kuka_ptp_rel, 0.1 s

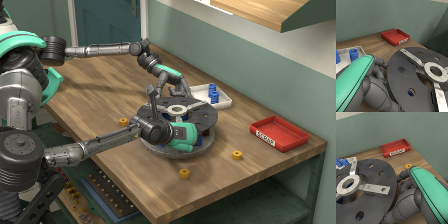R joints 116 120 -124 129 75 -25 57, 423 -355 72, 35 65 -68, 87 -49 -2, 56, tips 12 -2 125, 13 92 126, 6 45 64, -10 42 57, -22 41 52. L joints 62 14 -60 79 75 -47 34, 529 -165 70, -35 -65 -67, -88 48 0, 63, tips 13 6 124, 14 -100 125, 6 -44 74, -10 -40 66, -21 -39 60. Torso joints 237. Base. Camera -244 -1310 796, 48 73 -48, 84 -55 0

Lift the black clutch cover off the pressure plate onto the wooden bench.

R: PTP_REL {A1 0.01, A2 0.11, A3 0.43, A4 0.24, A5 0.13, A6 -0.40, A7 0.11}
R: GRIP(40.2)
L: PTP_REL {A1 0.14, A2 0.02, A3 0.04, A4 0.15, A5 -0.05, A6 -0.15, A7 0.24}
L: GRIP(47.9)
